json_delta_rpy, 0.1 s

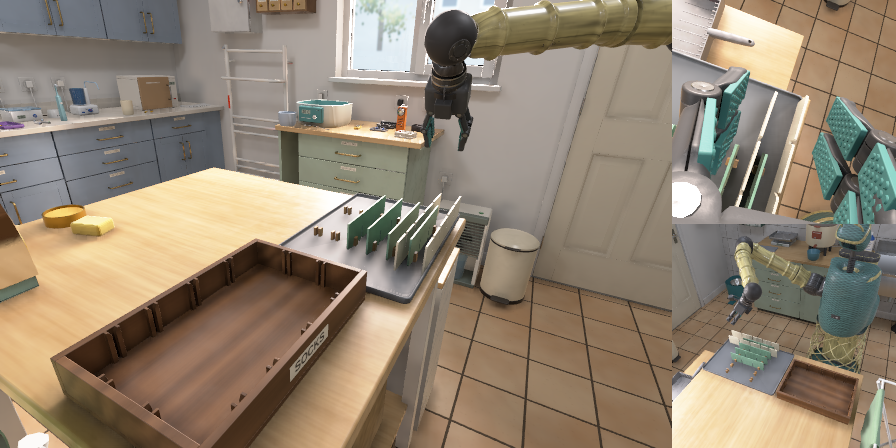R 654 -446 1082, 10 -58 -81, -98 -17 0, 60. Camera 401 371 1226, 50 -76 -41, -83 -56 3

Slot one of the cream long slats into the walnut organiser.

{"arm": {"position": {"x": 2.8, "y": -6.3, "z": -8.1}, "rotation": {"roll": 1.6, "pitch": 0.2, "yaw": -1.1}}}
